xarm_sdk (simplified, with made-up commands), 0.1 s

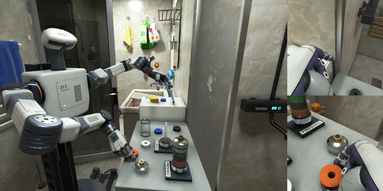R 511 -4 19, 42 39 -82, 68 -73 0, 35, tips 15 12 124, 15 80 125, 6 43 74, -10 40 66, -22 39 60. L 544 370 273, 51 -27 -82, -47 -88 0, 72, tips 15 12 123, 15 -105 124, 6 -44 74, -10 -40 66, -21 -39 60. Base. Camera 846 -537 482, -43 86 -27, 89 45 -1
right.set_servo_cartesian([511.0, -3.6, 18.9, -179.9, -34.9, 43.0])
right.set_gripper_position(311)
right.move_thumb(14.8, 11.5, 124.5)
right.move_index(15.2, 79.9, 125.4)
right.move_middle(6.1, 43.4, 73.9)
right.move_ring(-9.8, 40.0, 66.0)
right.move_little(-21.6, 38.9, 59.6)
left.set_servo_cartesian([543.7, 369.8, 272.9, -179.8, -35.2, -28.2])
left.set_gripper_position(638)
left.move_thumb(15.1, 12.3, 123.0)
left.move_index(15.0, -105.4, 123.7)
left.move_middle(6.1, -44.1, 74.0)
left.move_ring(-10.0, -40.3, 66.2)
left.move_little(-21.4, -39.1, 60.1)
base.move(0.0, 0.0, 0.0)

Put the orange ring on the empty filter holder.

right.set_servo_cartesian([511.3, -2.7, 16.7, -179.9, -34.9, 43.1])
right.set_gripper_position(268)
right.move_thumb(14.8, 14.5, 124.4)
right.move_index(15.2, 74.9, 125.3)
right.move_middle(5.8, 43.4, 74.0)
right.move_ring(-10.0, 40.3, 65.7)
right.move_little(-20.9, 38.9, 59.5)
left.set_servo_cartesian([543.5, 369.5, 272.7, -179.8, -35.2, -28.2])
left.set_gripper_position(634)
left.move_thumb(15.0, 12.0, 123.1)
left.move_index(14.9, -105.7, 124.2)
left.move_middle(6.1, -44.0, 73.9)
left.move_ring(-10.1, -40.3, 66.1)
left.move_little(-21.5, -38.3, 60.3)
base.move(0.1, -0.2, 0.0)
